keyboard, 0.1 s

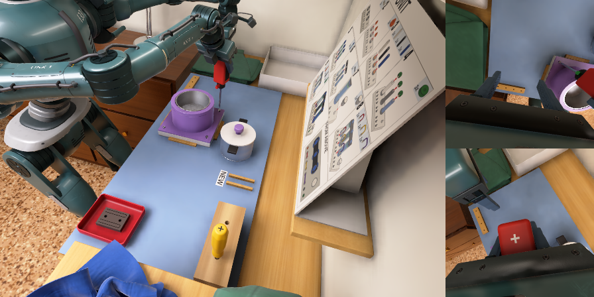R 33 437 801, 28 85 45, 85 0 -53, 42. L 37 472 936, -1 100 0, -28 0 -96, 76. Base. Camera 654, 5 71 70, 100 -7 0

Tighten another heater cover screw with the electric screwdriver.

R> f4 w1 x10
